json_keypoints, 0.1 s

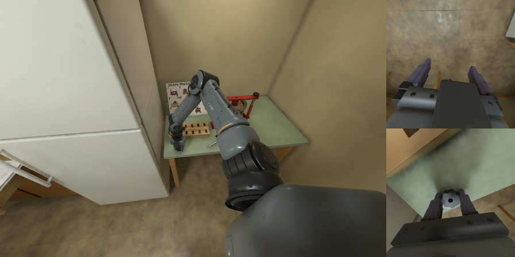R 311 -613 755, 0 0 -100, -99 12 0, 41. L 350 159 773, 0 0 -100, 0 -100 0, 94. Base. Head -85 46. Camera 166 -80 1532, 5 -69 -72, -100 -8 0
{"right": {"points": [310.7, -613.3, 874.8, 340.7, -616.7, 754.8, 280.4, -609.4, 754.8]}, "left": {"points": [350.0, 159.3, 892.7, 350.0, 102.3, 772.7, 350.0, 216.3, 772.7]}, "base": [0.0, 0.0, 0.000], "head": [-1.492, 0.804]}

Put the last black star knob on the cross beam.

{"right": {"points": [309.8, -615.4, 884.8, 337.3, -618.2, 764.8, 282.0, -612.0, 764.8]}, "base": [-0.1, -0.2, 0.000], "head": [-1.489, 0.804]}
